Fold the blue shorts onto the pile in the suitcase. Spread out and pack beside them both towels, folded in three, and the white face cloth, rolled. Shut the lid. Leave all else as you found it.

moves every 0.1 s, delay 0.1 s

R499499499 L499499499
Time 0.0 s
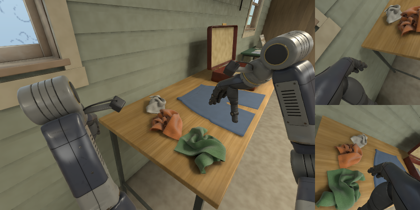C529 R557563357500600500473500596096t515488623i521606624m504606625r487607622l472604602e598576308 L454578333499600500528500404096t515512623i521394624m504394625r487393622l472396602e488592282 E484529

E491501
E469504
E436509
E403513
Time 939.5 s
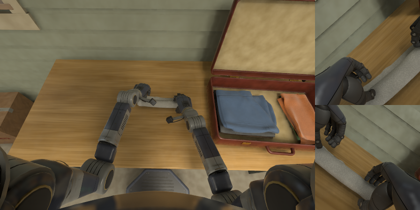C560 R528680354487592536492463593046t515517624i521577625m504577625r488577622l472580610e555630236 L487677366509599513471515406025t515473624i521433625m504433625r487433622l472431609e453629260 E501560

R500503498503500500500
R500502498
Rt500501500
R500501499
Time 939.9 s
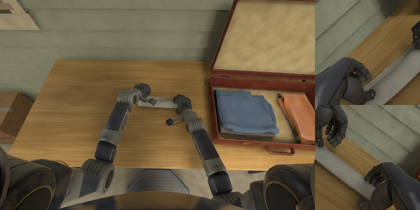C560 R528682354487591539492460591046t515516624i521577625m504577625r488577622l472579610e555630235 L487677366509599513471515406025t515473624i521433625m504433625r487433622l472431609e453629260 E501560

hold
Rm500499500
Lt500498500i500502500m500502500r500502500l501502500
Ri500499500 L500499498t501496499i500501500m500501500r500505500l501505500
L500500497t500497500i500502500m500503500r500503500l500504500
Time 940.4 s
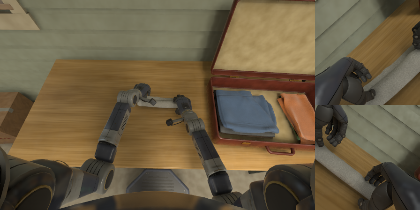C560 R528682354487591539492460591045t515517624i521577625m504577625r488577622l472579610e555630236 L487677366509599513471515406025t515473624i521434625m504433625r487433622l472431609e453629260 E501560

L500500497499500500500t500498500i500501500m499500500r500504500l500503500
L500500497498499500500t500495499i500503500m500501500l500502500
L500500498497499500500t500496500i500504500m500504500r500503500l500502500
L500500498496499500500i500504500r500503500l500503500
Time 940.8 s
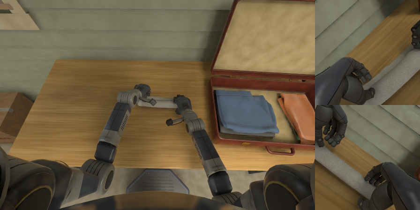C560 R528682354487591539492460591045t515517624i521577625m504577625r488577622l472579610e555630236 L487677365509599512471514405019t515469624i521436625m504435625r487438622l473436609e453630260 E501560

L500499498495499500500t500498501i500504500m500505500
L500500497494499500500t500497500i500504500m500505500r500503500l500503500
L500500498493499500500t500499500i500501500m500501500r500504500l500504500
Rm501500501 L499500499492499500500t500494498i500503499m500501499r500504500l500505500
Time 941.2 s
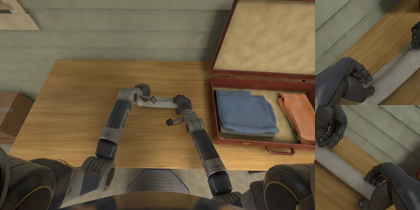C560 R528682354487591539492460591045t515517624i521577625m504577625r488577622l472579610e555630236 L487678364508600505473507404009t515465624i521441625m504441625r487441622l472439609e453629262 E501560

L499500500490499500500t500499500i500501500m500501500r500504500
L500499500488498500500t500501500i500500501m500500501r500497500l500496500
L500500500485498499500t500503501i500499501m500500501l500495500
L499500498484498499500t500504501i500497500m500497500r500494500l500494500
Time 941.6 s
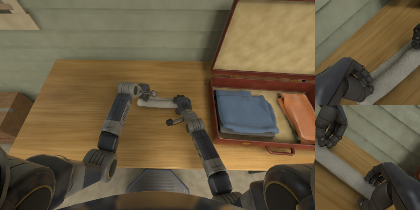C560 R528682354487591539492460591045t515517624i521577625m505577626r488578622l472579610e555630236 L487678363508599487475489404007t515464624i521442626m504442625r487444622l472441609e456626272 E501560

Rm499500499 L499499497489498500500
L499499495496497500500t500504500i500496500m500497500r500496500l500496500
L499500493503497499500t500505500i500495500m500496500r500495500l500496500
L499501492507498500500t500503500i500497500m500497500r500497500
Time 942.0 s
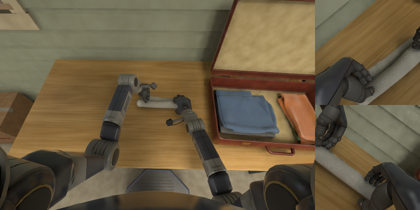C560 R528682353487591539492460591045t515517624i521577625m504577625r488578622l472579610e555630235 L486678362510596474478477405013t515467625i521439625m504439625r487439622l472437609e456625275 E501560

L499501491510498500500t500506500i500494500m500494500r500494500l500494500
L499501492512498500500t500503500i500497500m500497500r500497500l500497500
L499501493512498499500t500506500i500494500m500494500r500494500l500494500
L499500494512498499500t500503500i500497500m500497500r500497500l500497500
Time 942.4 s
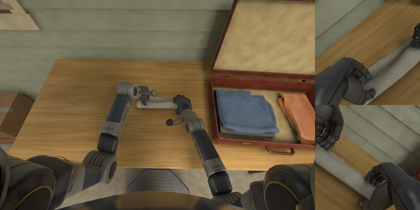C560 R528682353487591539492460591045t515517624i521577625m504577625r488578622l472579610e555630236 L486679359511599488481490402025t515473624i521433625m504433625r487433622l472431609e454628265 E501560

L499501495511498499500t500506500i500495500m500495500r500495500l500495500
Ri499500500 L499502495511498499500t500503500i500497500
Rm500499501 L499503495511499500500t500504500i500496500m500496500r500496500l500496500
L499503496511499499500t500503500m500497500
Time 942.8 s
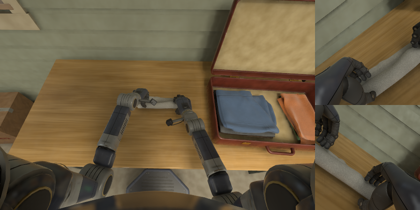C560 R528682354487591539492460591045t515517624i521577625m504577625r488578622l472579610e555630236 L485679358513599506484508402035t515478624i521428625m504428625r487428622l472426609e452630255 E501560

L499503496510499499500t500503500i500498500r500498500l500498500
L499503496510498499500t500503500i500498500m500498500r500498500l500498500
Ri501500500 L499503497510498500500
L499503497509499500500
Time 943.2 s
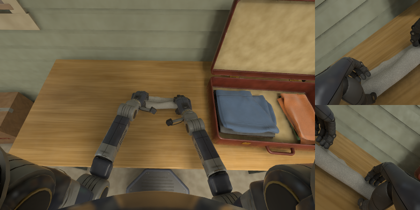C560 R528682354487591539492460591044t515517624i520577625m504576626r488578622l472579610e555630236 L485680357514597522486523404041t515481624i521425625m504425625r487425622l472423609e449631248 E501560

Rm500501499 L499503497508499499500
L500503497507499499500
hold
hold
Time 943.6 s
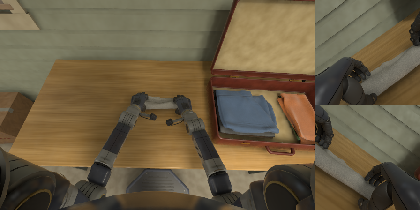C560 R528682354487591539492460591045t515517624i521577625m504577625r488578622l472579610e555630236 L485682357514593534488535407043t515482624i521424625m504424625r487424622l472422609e448631243 E501560

hold
R500499500r500497500l500498500 Lt500499500i500501500m500501500
R500499501t500505500i500497500m500499500r500494500l500495500 L500500499501500500500t500498500r500503500l501503500
R500500501t500502500m500497500r500498500l500499500 L500501498t501494500i500503500m500502500r500506500l501506500
R500501501t500504500m500499500r500497500l500497500 L500501497t500497500i500503500m500503500r500503500l500502500
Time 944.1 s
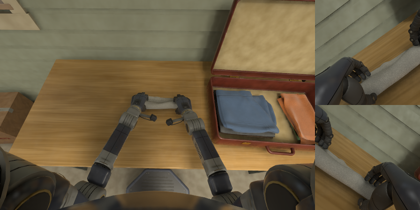C560 R528682354487591539492460591042t515519624i521575625m504577625r488574622l472576610e555630236 L485682357514593535488537408041t515481624i521425625m504425625r487425622l472423609e448631243 E501560

R500500502499500500500t500501500i500498500m500498500r499500500l500500499 L500501497t500496500m500502500r500505500l500504500
R500500502t500503500i500498500m500500501r500496500l500496500 L500501497t501491498i500505499m500503499r500504500l500504500
R500500502499500500500t500507499i500495499m500498500 L500501497t501485497i500508499m500505499r500504500l500505500
R500501501t500503500i500495500m500495500 Li500508499r500503500
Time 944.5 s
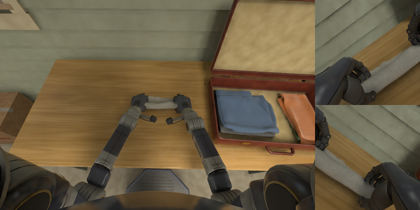C560 R528682355487592538492461592038t515521624i521574625m504575625r487572622l472574609e555630237 L485683356514593535488537408033t515476624i521428625m504428625r487431622l473428609e447630242 E501560

R500501501499500500500 L500500498t500492498i500506499m500504500r500503500l500503500
R500501501t500501500i500499500m500499500r500497500l501497500 L500501498t500494499i500505499m500504500r500504500l500504500
R500501501t500509498i500496499m500499499r500496500l501496500 L500501499
R500501501499500500500t501514497i499493498m500497499 Li500504499m500503499r500503500l500503500
